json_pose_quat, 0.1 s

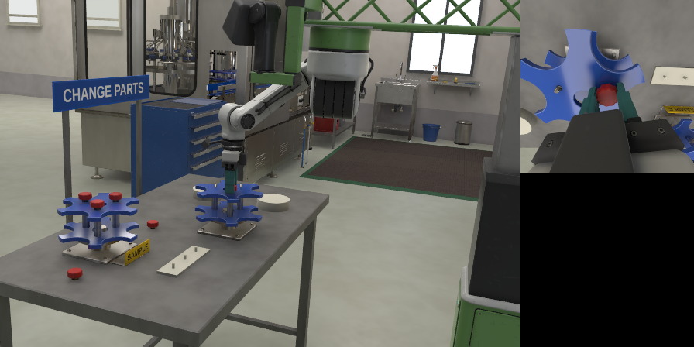R 681 -221 157, 0 0 -100, -23 97 0, 33. Base. Camera 60 1253 604, 33 -91 -24, -94 -35 5
{"arm": {"position": [0.681, -0.221, 0.157], "rotation": [0.001, 0.116, -0.993, -0.001], "gripper": 0.033}, "base": [0.000, 0.000, 0.000]}

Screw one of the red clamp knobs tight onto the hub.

{"arm": {"rotation": [0.000, -0.128, -0.992, -0.001], "gripper": 0.001}}
